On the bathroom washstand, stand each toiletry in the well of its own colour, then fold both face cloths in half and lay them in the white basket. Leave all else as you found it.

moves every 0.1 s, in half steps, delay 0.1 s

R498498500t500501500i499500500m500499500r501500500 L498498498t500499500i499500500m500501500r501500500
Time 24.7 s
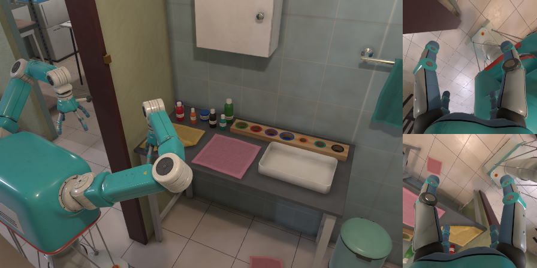C536 R452696490501600500416501554126t500427623i572500623m500572623r428500623e472656422 L358682528500600500583500445126t500573623i573500623m500427623r427500623e302641572

R499498514502498500500t500509500i491500500m500491500r509500500 L509490490506500501500t500491500i491500500m500509500r509500500
R498500536504494501500t500512500i488500500m500488500r512500500 L525480479514502503500t500488500i488500500m500512500r512500500
R497506559506492501500t500511500i489500500m500489500r511500500 L543476465522502503500t500489500i489500500m500511500r511500500
R496514579510490502500t500508499i490500499m500490499r510500499 L553478455528502504500t500492500i489500500m500511500r511500500
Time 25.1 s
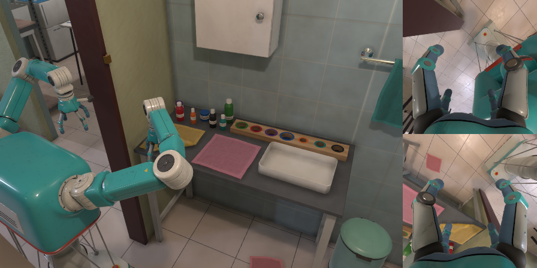C536 R451697495500600501414499552112t500437624i563500624m500563624r437500624e472656425 L362680525499600506583505444113t500563623i563500624m500437624r437500624e306639569

R494522589510488502500t500506500i490500500m500490500r510500500 L559486448530504505500t500494500i489500500m500511500r511500500e575454415
R494530589510488502500t500505500i489500500m500489500r511500500 L563498447530504505500t500495500i489500500m500511500r511500500e567454403
R495534585509488504500t500506500i488500500m500488500r512500500 L559512448530504505500t500495500i489500500m500511500r511500500e565468404
R496536581509490504500t500507500i489500500m500489500r511500500 L554522451530504503500t500494500i489500500m500511500r511500500
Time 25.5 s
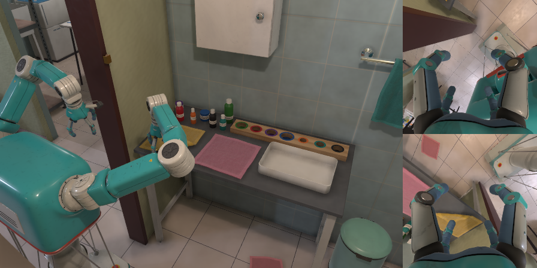C536 R450702514498600508410494544093t500445623i551500623m500551623r449500623e473658440 L375678515495596528581520445093t500555624i551500623m500449623r449500623e321630552

R495534567510492502500t500508500i489500500m500489500r511500500 L546526459526502502500t500492500i489500500m500511500r511500500
R495528548506494501500t500508500i489500500m500489500r511500500 L533524471520502503500t500492500i488500500m500512500r512500500
R498516526504496501500t500508500i495500500m500495500r505500500 L517516481512502501500t500491500i495500500m500505500r505500500
Rt500508500i495500500m500495500r505500500 Lt500492500i495500500m500505500r505500500
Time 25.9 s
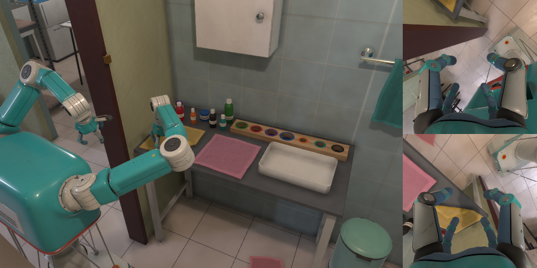C536 R450709528495599512408490539071t500454623i539500623m500539623r461500623e473662452 L384684508494589545579532448072t500547624i539500624m500461624r461500624e334629535

R498498500t500501500 Lt500489500
Rt500507499i486500497m500486497r514500497 L498498500t500494499i487500497m500513497r513500497
Rt500504500i499500500m500499500r501500500 Li498500500m500502500r502500500
Rt500505500i501500500m500501500r499500500 Lt500494498i493500498m500507498r507500498
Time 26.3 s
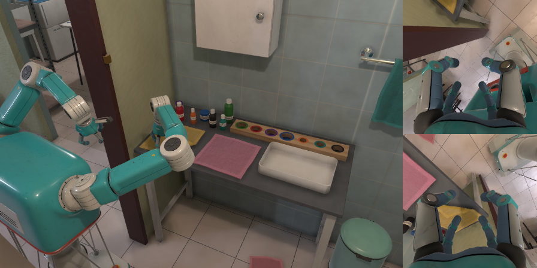C536 R449710528495599513408490538055t500462623i530500622m500530622r470500622e473663452 L384684507495589545579531448053t500536623i530500622m500470622r470500622e335629534

Rt500503500 Lt500498500i504500501m500496501r496500501
R498494498 L498494498
hold
R498494498
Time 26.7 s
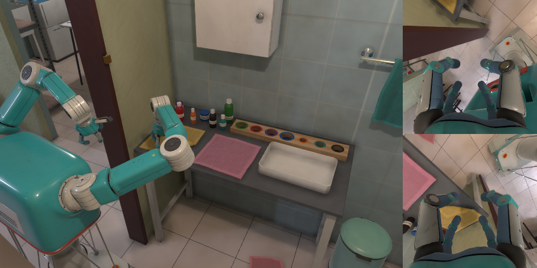C536 R449710528495599513408490538057t500464623i535500623m500535623r465500623e473663452 L384684507495589545579531448053t500534623i533500623m500467623r467500623e335629534

hold
Li501500500m500499500r499500500
B500500499
B500500494
B501500484
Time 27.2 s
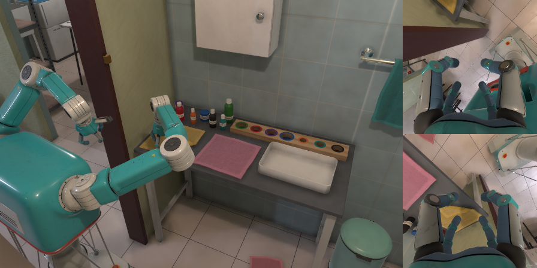C536 R449709528495599513408490538057t500465623i535500623m500535623r465500623e473663452 L384684507495589545579531448055t500534623i534500623m500466623r466500623e335629534

B501500471
R501498496 B501499460
R501498496 B502498453
B503496445
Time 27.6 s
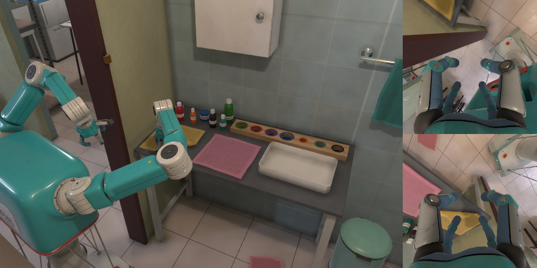C536 R454709518496599514412490546057t500465623i535500623m500535623r465500623e472663443 L387684503499589546574531441055t500534623i535500623m500465623r465500623e340629534

R502498498 B503495437
L500498498 B503493433
B503490430
B503487428
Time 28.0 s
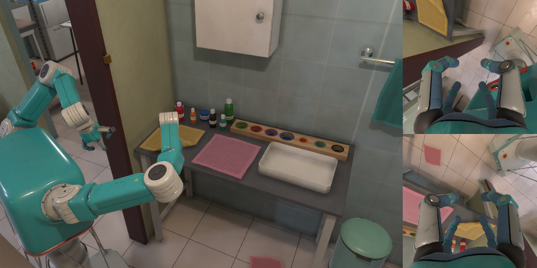C536 R463709496499599514423490563057t500465623i535500623m500535623r465500623e465663419 L394684495508589545561531427055t500534623i535500623m500465623r465500623e353629534

B504485425
B505483425
L500498498 B506480427
B507478433
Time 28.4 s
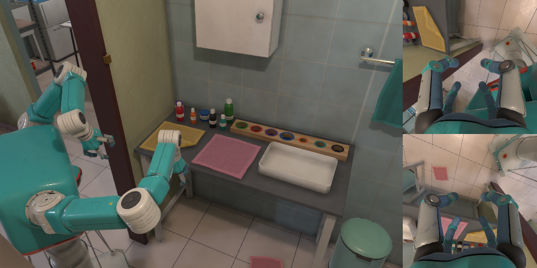C536 R467709467502599514440490579057t500465623i535500623m500535623r465500623e451663393 L400684483518589542542531415055t500534623i535500623m500465623r465500623e369629531

B506475441
B506473452
B505471458
B504469465
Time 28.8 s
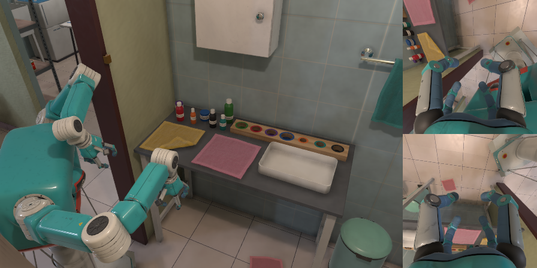C536 R466709442505599513458490590057t500465623i535500623m500535623r465500623e434663372 L404684471527589537523531408055t500534623i535500623m500465623r465500623e384629525

B503467477
B502466482
B501465491
R498498502 L498498502
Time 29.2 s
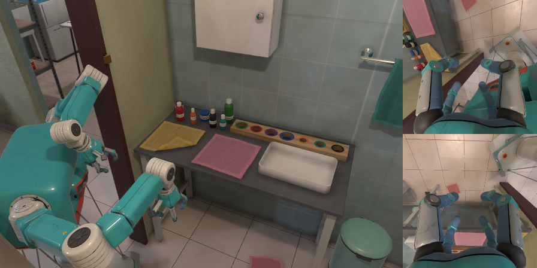C536 R465709433506599513466490593057t500465623i535500623m500535623r465500623e425663364 L406684467530589535515531406055t500534623i535500623m500465623r465500623e391629521

R498496502 B504464500
B512464501
B522464514
R505502503 B530465522
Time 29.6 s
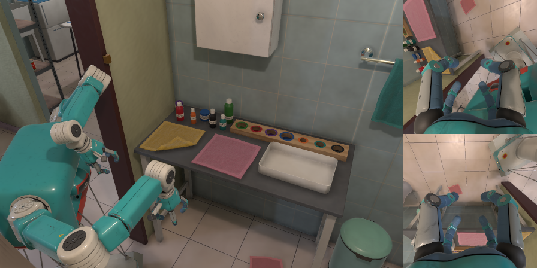C536 R469709429507599513469490595057t500465623i535500623m500535623r465500623e427663362 L410684465531589534512532406055t500534623i535500623m500465623r465500623e399629520

B537466524
B545467526
B552468529
R504500501 B557469531
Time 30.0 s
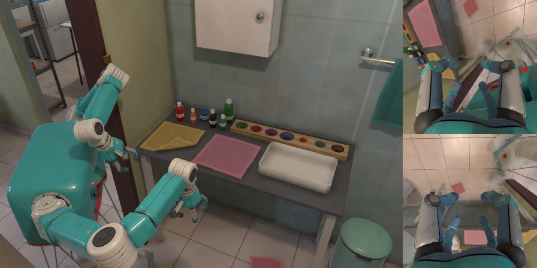C536 R485709431507599513469490595057t500465623i535500623m500535623r465500623e440663364 L426684468531589534512531406055t500534623i535500623m500465623r465500623e412629522

B562471534
B566473534
B568475535
B570476535
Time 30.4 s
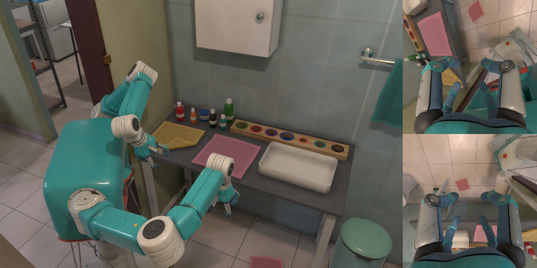C536 R513709437506599513468490594057t500465623i535500623m500535623r465500623e468663368 L454684472530589534513531406055t500534623i535500623m500465623r465500623e438629526

B570478535
B568480535
R498496502 L496496501 B565482535
B562483534
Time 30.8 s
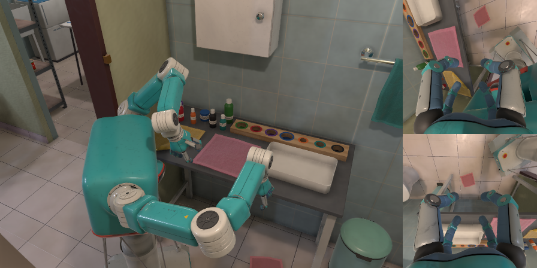C536 R543709444506599513466490593057t500465623i535500623m500535623r465500623e499663374 L484684478530589535515531406055t500534623i535500623m500465623r465500623e466629531

B557484534
B550486533
B543487532
B536487531
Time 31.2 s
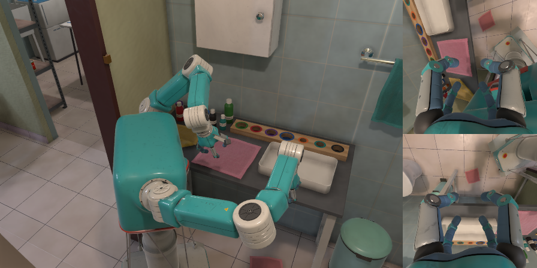C536 R567709450506599513464490593057t500465623i535500623m500535623r465500623e525663380 L507684483529589535517531407055t500534623i535500623m500465623r465500623e489629536

B527488531
B518488530
B509489529
B502489525
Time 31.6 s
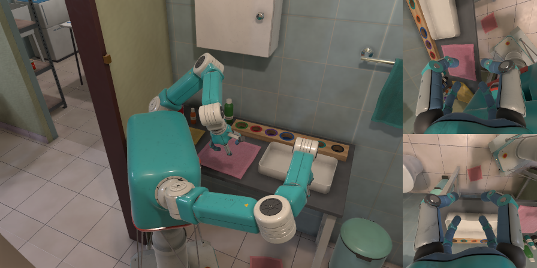C536 R578709454505599513462490592057t500465623i535500623m500535623r465500623e539663383 L517684486528589536519531407055t500534623i535500623m500465623r465500623e500629539

B499490517
R497498497 B499492514
B498492520
B498493527
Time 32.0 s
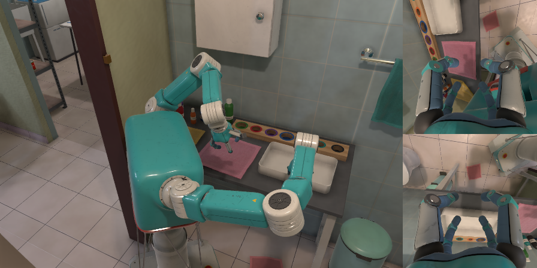C536 R580709461505599513457490590057t500465623i535500623m500535623r465500623e546663388 L517684489526589538525531408055t500534623i535500623m500465623r465500623e498629541

B498494530
R500498500 B497495537
B497496543
L500498502 B498498547
